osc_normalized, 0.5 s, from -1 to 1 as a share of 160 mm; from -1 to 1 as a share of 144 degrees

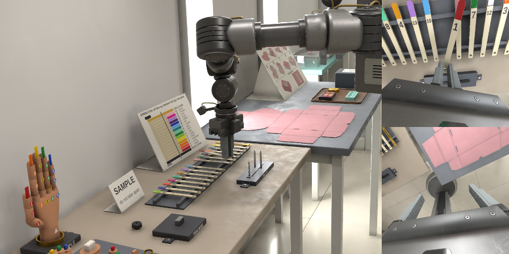R 356 -151 296, 0 0 -100, 0 -100 0, 110. L 490 290 63, 0 0 -100, -11 -99 0, 11. Camera -532 1737 665, 60 -75 -28, -79 -61 -6

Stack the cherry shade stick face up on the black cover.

[0.000, 0.000, 0.000, 0.000, 0.000, 0.000, -1.00, -0.344, 0.086, 0.153, -0.002, 0.000, -0.289, 1.00]
